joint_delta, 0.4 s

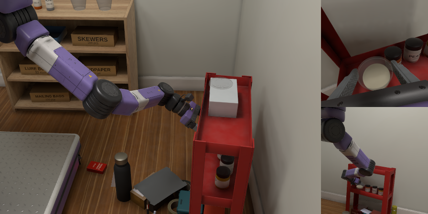R joints -152 -56 74 78 -4 -67 -81, 1000 87 356, 82 -21 -53, -24 -97 0, 84. Torso joints 31. Camera 853 -1077 1256, -5 83 -56, 100 6 -1

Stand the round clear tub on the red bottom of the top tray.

R551525465634464397499498
